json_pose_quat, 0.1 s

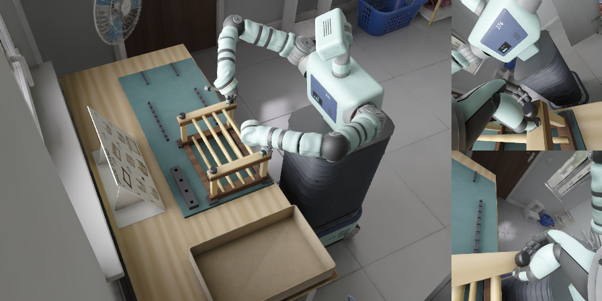R 430 -215 200, 0 1 -100, -72 -70 -1, 33, tips 12 16 104, 18 62 105, 4 62 105. L 429 94 199, 0 1 -100, 87 50 1, 33, tips 13 -16 104, 18 -63 106, 4 -62 105. Base. Camera 1049 1003 1489, -28 -58 -76, -90 43 1
{"right": {"position": [0.430, -0.215, 0.200], "rotation": [0.006, -0.922, 0.388, 0.003], "gripper": 0.033, "thumb": [0.012, 0.016, 0.104], "index": [0.018, 0.062, 0.105], "middle": [0.004, 0.062, 0.105]}, "left": {"position": [0.429, 0.094, 0.199], "rotation": [0.002, -0.502, -0.865, -0.007], "gripper": 0.033, "thumb": [0.013, -0.016, 0.104], "index": [0.018, -0.063, 0.106], "middle": [0.004, -0.062, 0.105]}, "base": [0.000, 0.000, 0.000]}

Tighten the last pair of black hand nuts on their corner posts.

{"right": {"position": [0.430, -0.216, 0.201], "rotation": [0.001, -0.989, 0.149, 0.001], "gripper": 0.034, "thumb": [0.013, 0.015, 0.105]}, "left": {"position": [0.429, 0.094, 0.200], "rotation": [-0.001, -0.274, -0.962, -0.003], "gripper": 0.034}}
